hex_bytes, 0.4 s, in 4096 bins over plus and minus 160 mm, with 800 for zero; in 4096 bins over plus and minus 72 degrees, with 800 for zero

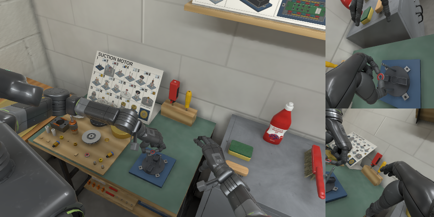R 194 717 579, -23 76 61, -16 -64 75, 96, tips 15 -12 123, 21 106 124, 4 106 125, -13 107 122, -28 104 102. L 8 766 620, -2 100 7, -98 -1 -20, 7, tips 18 -31 107, 18 -62 108, 7 -45 63, -10 -42 56, -22 -42 51. Base. Camera 868, 4 64 77, 100 -7 0

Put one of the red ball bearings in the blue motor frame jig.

8008008008008008000008008008008008008008008008008008008008008008008387CBAE88017FF810FFF800800800800800800800800800800800800800800800800800800
